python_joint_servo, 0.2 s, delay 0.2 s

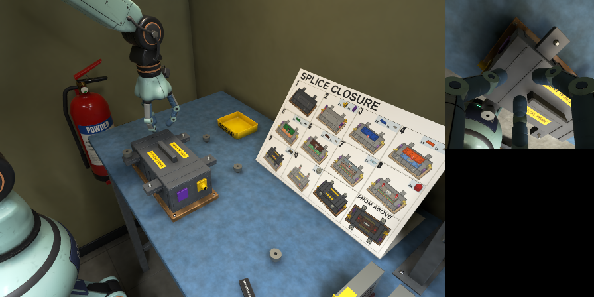R joints -12 6 117 -2 49 92, 377 80 149, 0 0 -100, 18 -98 0, 34, tips 0 -25 147, 22 12 146, -21 13 146. Torso joints 259. Base. Camera 121 -600 581, 46 66 -60, 81 -59 -2
arm.servo_j([-0.206, 0.097, 2.037, -0.036, 0.860, 1.614])
arm.gripper.move(0.034)
arm.move_thumb(0.000, -0.025, 0.147)
arm.move_index(0.022, 0.012, 0.146)
arm.move_middle(-0.021, 0.013, 0.146)
torso.move(0.259)
base.move(0.000, 0.000, 0.000)

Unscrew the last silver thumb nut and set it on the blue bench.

arm.servo_j([-0.221, -0.084, 2.277, -0.042, 0.800, 2.508])
arm.gripper.move(0.033)
